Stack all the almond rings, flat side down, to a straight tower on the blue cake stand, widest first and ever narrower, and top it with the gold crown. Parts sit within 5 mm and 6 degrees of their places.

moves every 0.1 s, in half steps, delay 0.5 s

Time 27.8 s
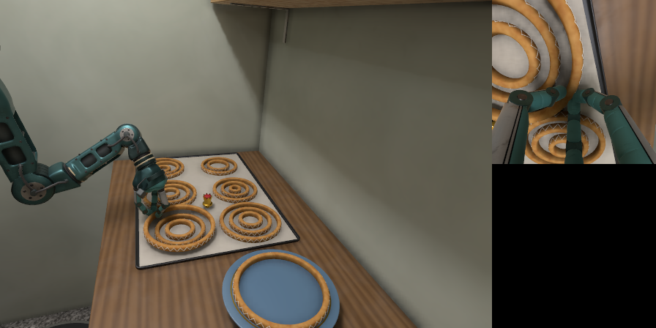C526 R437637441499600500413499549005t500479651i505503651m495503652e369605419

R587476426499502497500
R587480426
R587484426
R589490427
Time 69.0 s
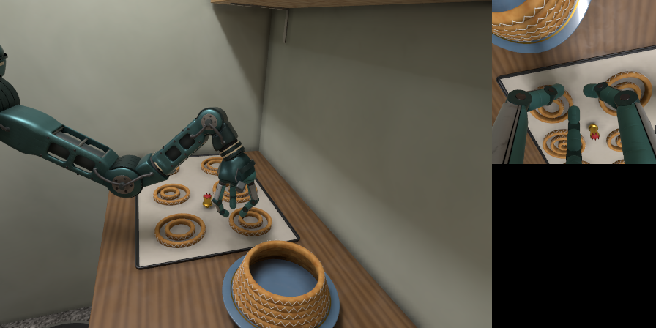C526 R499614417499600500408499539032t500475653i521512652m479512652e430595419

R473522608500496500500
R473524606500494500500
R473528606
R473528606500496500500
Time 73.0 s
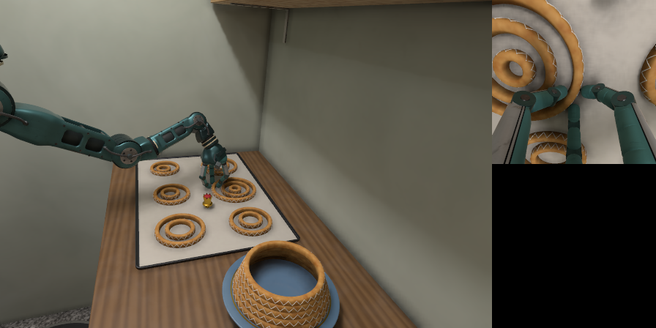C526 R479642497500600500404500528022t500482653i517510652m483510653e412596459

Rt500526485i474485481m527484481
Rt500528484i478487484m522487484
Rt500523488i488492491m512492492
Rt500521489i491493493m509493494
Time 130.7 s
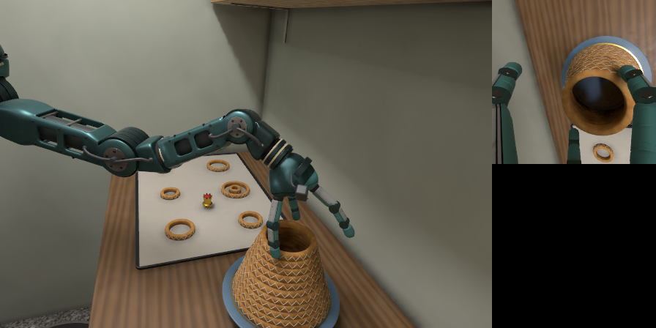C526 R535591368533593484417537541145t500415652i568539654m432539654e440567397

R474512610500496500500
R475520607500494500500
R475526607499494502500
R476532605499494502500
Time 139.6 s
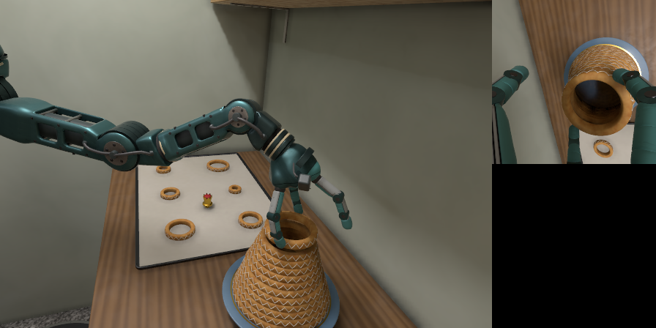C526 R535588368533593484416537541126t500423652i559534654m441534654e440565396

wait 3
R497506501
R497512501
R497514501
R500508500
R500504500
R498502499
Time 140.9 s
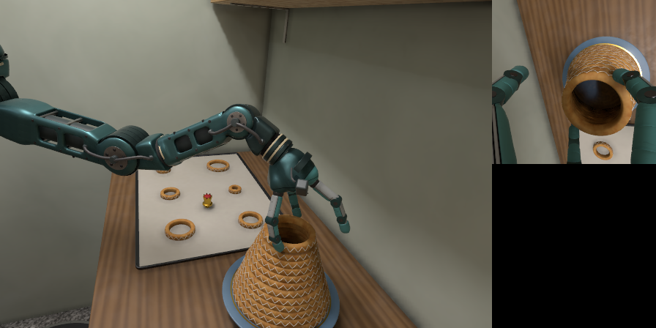C526 R535591368533593484417537541126t500423652i559534654m441534654e440567397

Ri501500500m499500500
Rt500498500i501501500m499501500
Rt500497500i501501500m499501500
R500496500t500497500i502501500m498501500
R499480502t500497499
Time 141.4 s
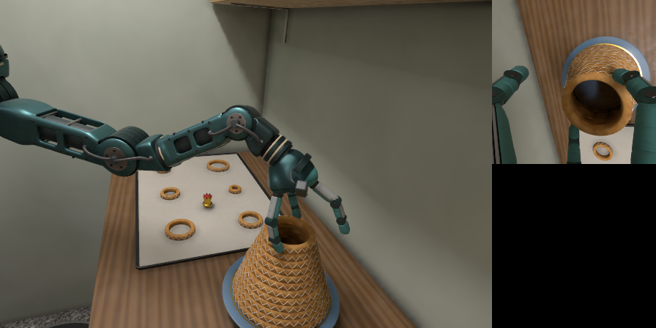C526 R534591368533593484417537541126t500423652i559534654m441534654e440568397

R497462507t500499500i502501500m498501500
R491456533501496498500t500501500i503502499m497502499
R483462562499490497500t500503501i503502499m497502499
R474478589498486499500i503502499m497502499
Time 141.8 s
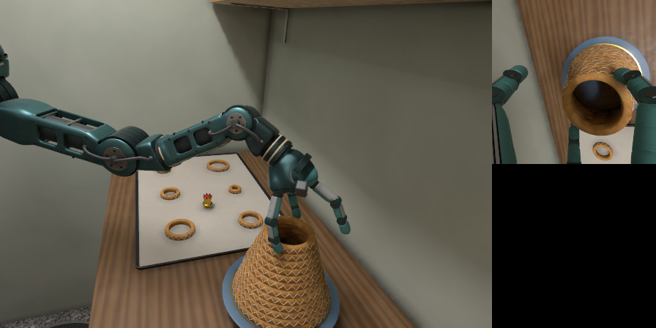C526 R534591368533593484417537541130t500421652i561535654m439535654e440568397

R471488607498484499500
R468498614499484497500t500501500
R468500614501484498500
R467506612501482498500
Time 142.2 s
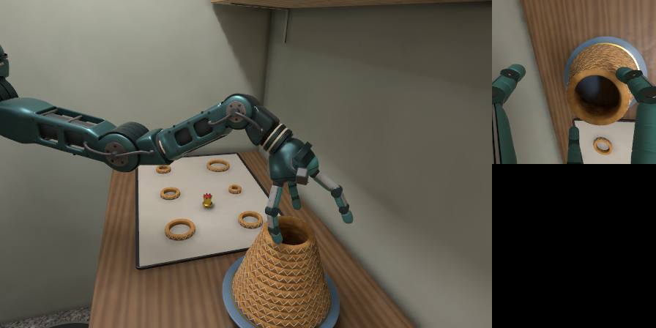C526 R534585371534593484416537540135t500419652i563537654m437536654e440566398

R467510610500482500500
R467518610498482499500m499501500
R469520611499484497500
R469524611501484498500
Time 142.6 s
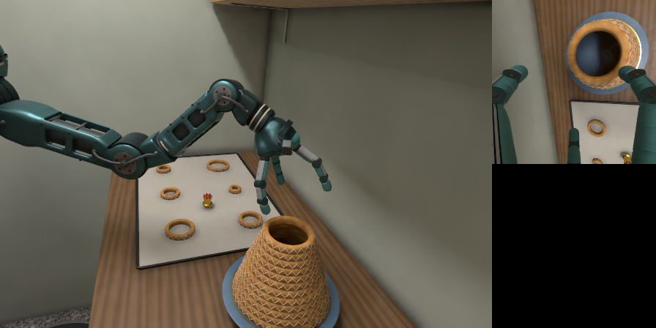C526 R527582394538592487413540529137t500422653i566538653m434538653e438578410

R469526611501482498500
R468530608501482498500
R468530608501482498500
R471532607501484498500
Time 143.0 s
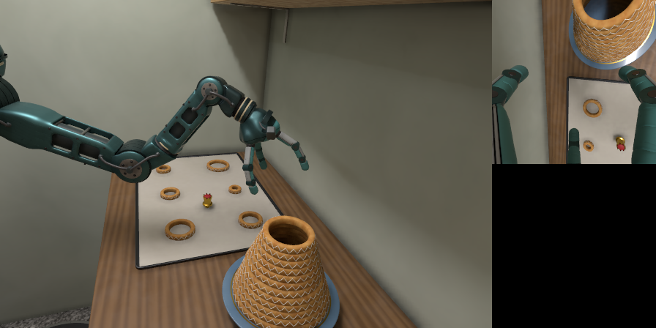C526 R521584414540591491411541519137t500422652i566538653m434538653e436585419

R471534607501484498500
R469534606501482498500
R469536606499482497500
R469538606499482497500
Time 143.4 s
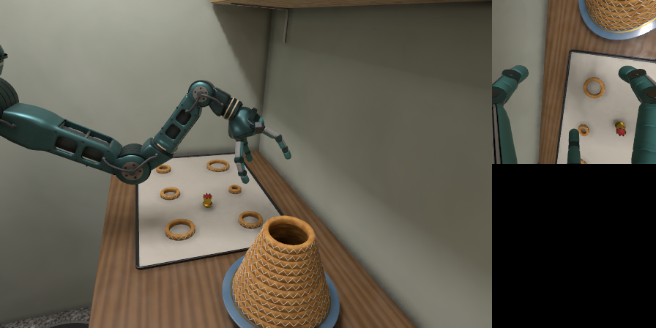C526 R514590440543590497410543507138t500422652i566538653m433539653e428594433

R469538606501482498500
R470538604501484498500
R470538604501484498500
R469540606502482496500
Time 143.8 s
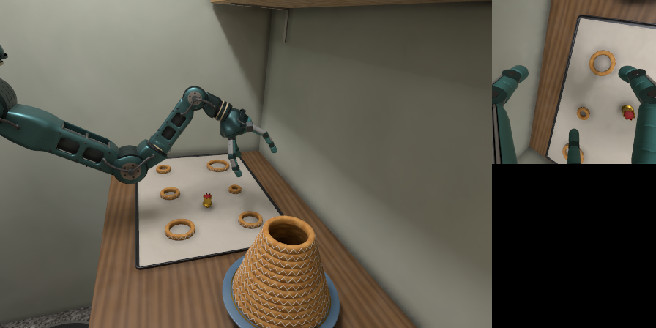C526 R509596460544590502410544497138t500422652i566538653m433539653e423598440

R470540604502482496500
R470540604503482499500
R471538605503482499500
R471538605502482496500
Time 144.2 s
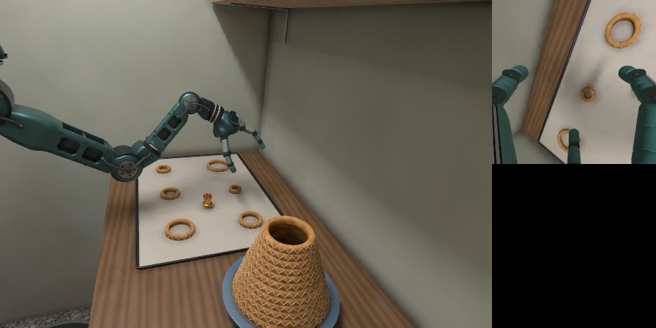C526 R501605485545589507412546485138t500422652i566538653m433539653e415601450

R470538604502482496500
R470538604502484496500
R471536601503484499500
R475534587503486499500
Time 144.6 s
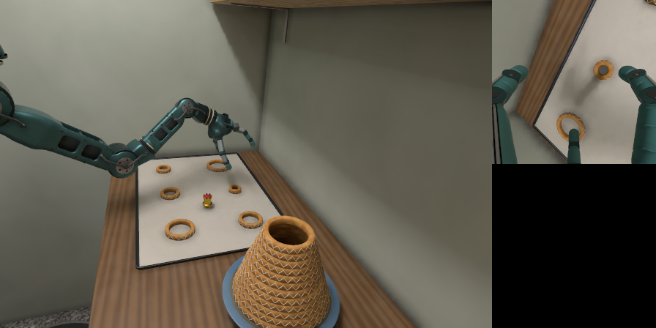C526 R495613507545588514416547474138t500422652i566538653m433539653e409601458

R479532571503488499500
R487530547501492498500
R491526527501494498500
R497516507
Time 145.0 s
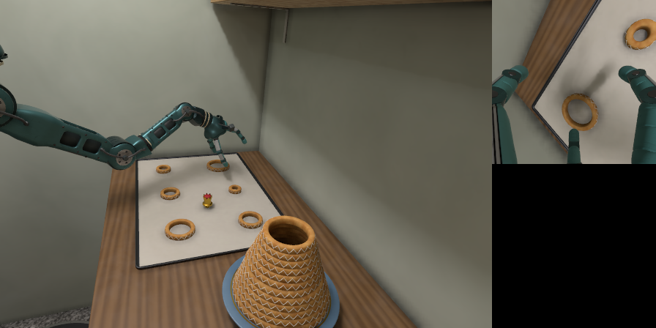C526 R490620526545587519420549466138t500422652i566538653m433539653e406599464

R499508502
hold
hold
hold
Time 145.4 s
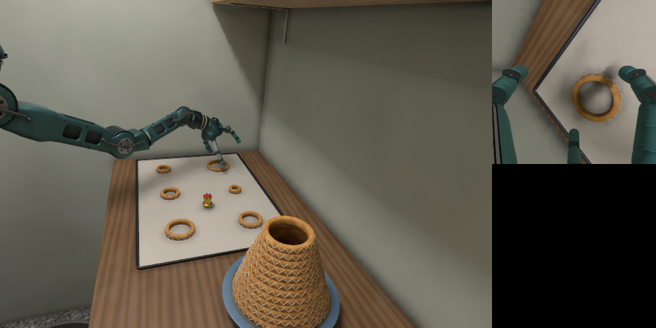C526 R485627541544587523423550459138t500422652i566538653m433539653e405593470

hold
hold
R501498498
hold
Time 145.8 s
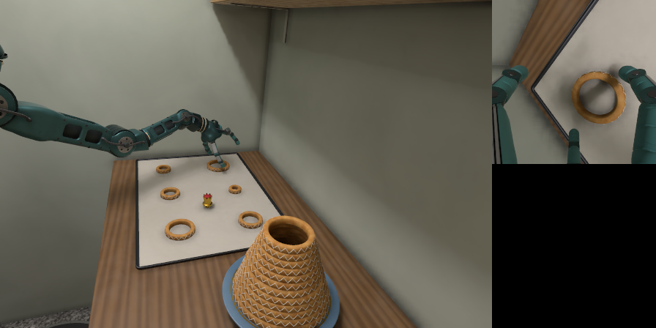C526 R485629543544586524424550459138t500422652i566538653m433539653e404593470

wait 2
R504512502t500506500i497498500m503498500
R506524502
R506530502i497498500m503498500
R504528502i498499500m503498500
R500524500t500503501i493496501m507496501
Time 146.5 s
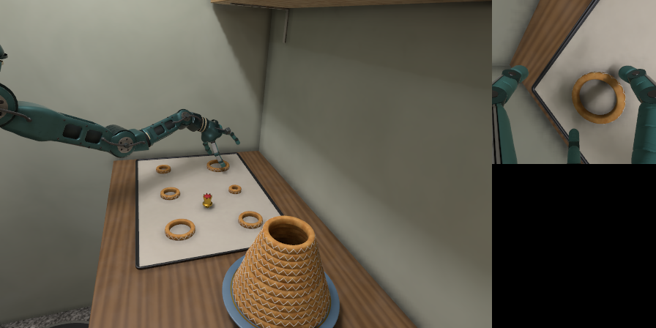C526 R485629542544586524424550459138t500422652i566538653m433539653e404593470

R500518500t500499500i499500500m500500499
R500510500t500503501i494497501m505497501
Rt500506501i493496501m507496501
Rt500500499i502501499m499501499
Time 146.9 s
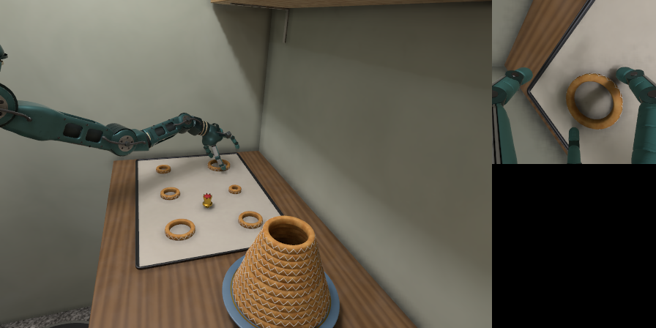C526 R486635543544586524424550459128t500429653i563536653m437537653e405591471

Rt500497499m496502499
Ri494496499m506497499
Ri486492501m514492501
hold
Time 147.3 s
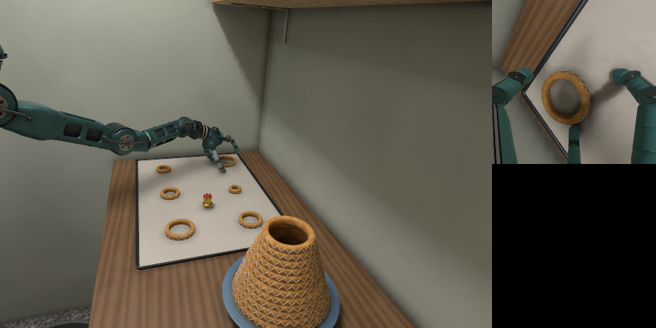C526 R486637543544586524424550459121t500430653i558534654m440534653e405591471

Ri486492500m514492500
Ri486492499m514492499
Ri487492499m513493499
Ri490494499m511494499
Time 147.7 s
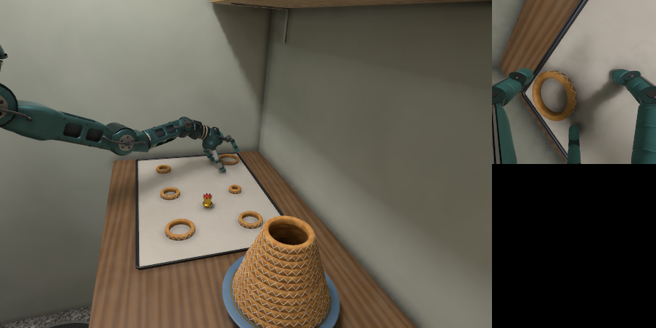C526 R486637543544586524424550459112t500429653i552530653m447531653e405591471

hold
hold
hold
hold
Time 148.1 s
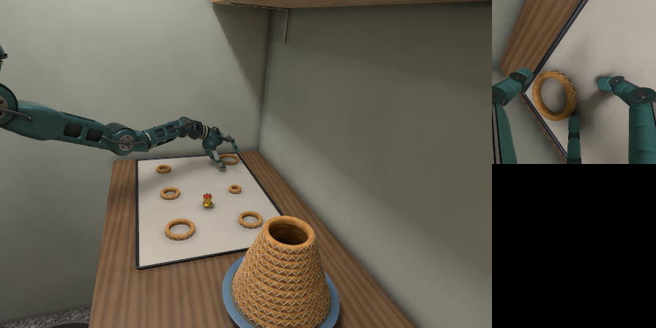C526 R486637543544586524424550459090t500429653i538522653m462522653e405591471

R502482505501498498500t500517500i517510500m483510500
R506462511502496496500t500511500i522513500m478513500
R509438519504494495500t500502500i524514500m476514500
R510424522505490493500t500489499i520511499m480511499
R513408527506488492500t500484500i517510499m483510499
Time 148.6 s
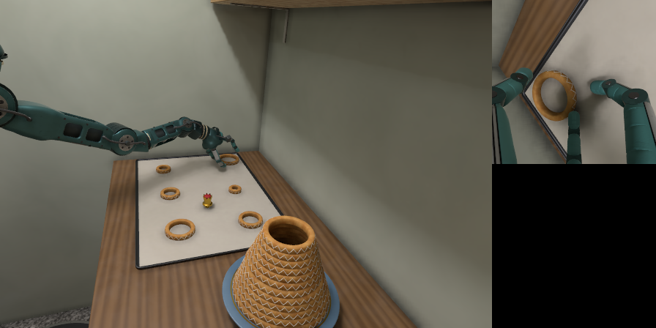C526 R486637543544586524424550459078t500428652i530517653m470517652e405591471

R516400530506488492500t500487500
R517394531506488492500i507504500
R516396530506488492500
R516396530506486490500t500501500m499501500
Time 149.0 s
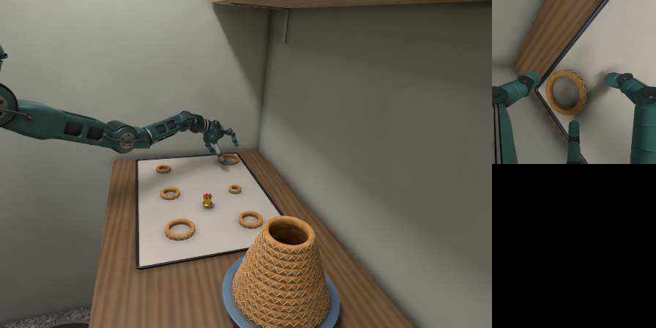C526 R488626546546584528428554456112t500435653i555532653m445532653e406589472

R516402530508486490500t500501500
R514412528508490492500
R510428522506492496500
R506444516504494495500
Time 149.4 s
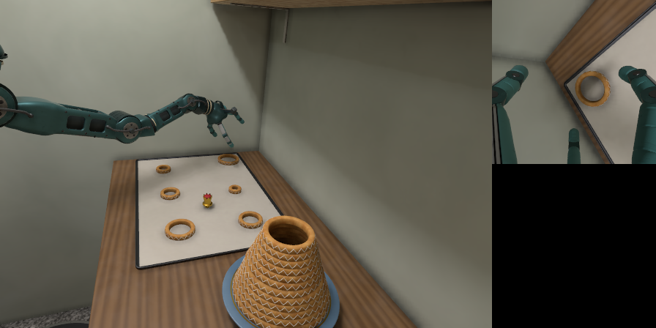C526 R491604553548580535435560453138t500422653i567539653m434538652e410579474

R506462511503494497500
R504482506
hold
hold
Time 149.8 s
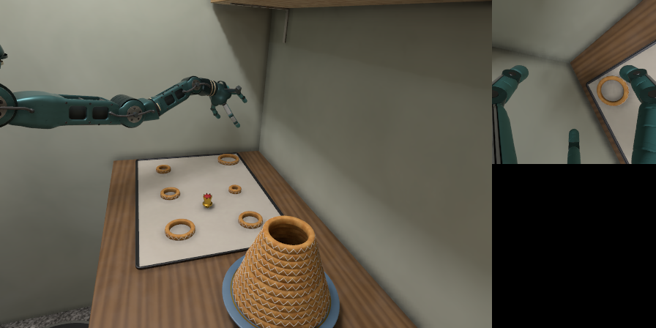C526 R494586559549576543443565451139t500423653i567539653m433539652e413566476

hold
R498502499
R498510499e499514502
R500522500e499524502
